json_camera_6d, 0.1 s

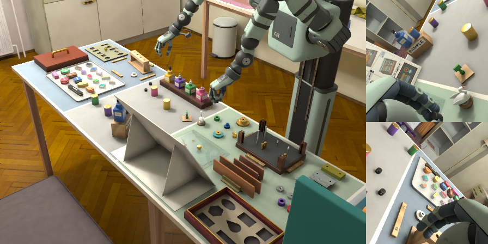R -98 -349 2009, -10 84 54, -93 11 -34, 24, tips 12 21 105, 20 57 106, 5 58 106, -8 34 55. L 140 -92 1600, 1 82 57, 97 -13 18, 8, tips 13 -29 105, 20 -50 106, 5 -50 105, -8 -35 49. Base. Camera 942, 0 -83 -56
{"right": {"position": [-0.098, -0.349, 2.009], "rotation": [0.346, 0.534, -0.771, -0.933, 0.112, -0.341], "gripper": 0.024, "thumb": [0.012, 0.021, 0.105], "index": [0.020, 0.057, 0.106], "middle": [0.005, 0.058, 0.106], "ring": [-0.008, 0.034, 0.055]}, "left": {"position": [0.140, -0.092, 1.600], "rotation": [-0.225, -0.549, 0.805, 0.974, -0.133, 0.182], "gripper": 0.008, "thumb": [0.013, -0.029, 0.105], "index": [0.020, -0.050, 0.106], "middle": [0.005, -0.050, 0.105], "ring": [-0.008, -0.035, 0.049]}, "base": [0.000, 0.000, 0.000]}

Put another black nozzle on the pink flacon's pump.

{"right": {"position": [-0.098, -0.348, 2.009], "rotation": [0.346, 0.536, -0.770, -0.933, 0.112, -0.341], "gripper": 0.025, "thumb": [0.012, 0.021, 0.105], "index": [0.020, 0.057, 0.106], "middle": [0.005, 0.059, 0.106], "ring": [-0.008, 0.034, 0.055]}, "left": {"position": [0.125, -0.121, 1.642], "rotation": [-0.204, -0.556, 0.806, 0.979, -0.119, 0.166], "gripper": 0.000, "thumb": [0.013, -0.036, 0.103], "index": [0.020, -0.047, 0.104], "middle": [0.005, -0.048, 0.104], "ring": [-0.008, -0.034, 0.050]}, "base": [0.000, 0.000, 0.000]}
